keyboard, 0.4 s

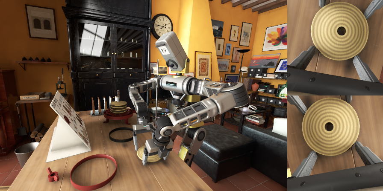R 18 410 651, 13 94 -33, -93 0 -37, 94. L 60 410 544, -13 94 32, 93 0 36, 94. Base. Camera 425, 0 20 98, 100 -2 0

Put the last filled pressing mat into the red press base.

R> d1 r10 s4 L> a2 r10 w4
